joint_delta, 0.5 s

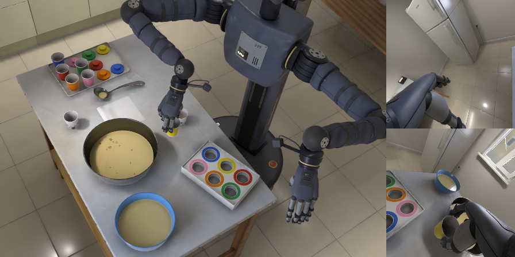R joints 95 37 -101 123 52 -70 78, 484 -60 184, 0 0 -100, 96 29 0, 46, tips 15 16 124, 24 77 125, 6 78 125, -10 41 60, -21 40 54. L joints 107 76 -88 100 -113 85 -126, 540 471 337, 0 0 -100, -85 -52 0, 96, tips 15 12 123, 21 -106 124, 4 -106 125, -13 -107 122, -28 -104 102. Torso joints 656. Base. Camera 1257 581 1522, -49 -34 -80, -66 75 8

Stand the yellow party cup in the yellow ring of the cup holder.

R477298512457481437592485t500505500i499498500m500498500r500500500l500500500 L502499501498502503498500 T498 B500500500
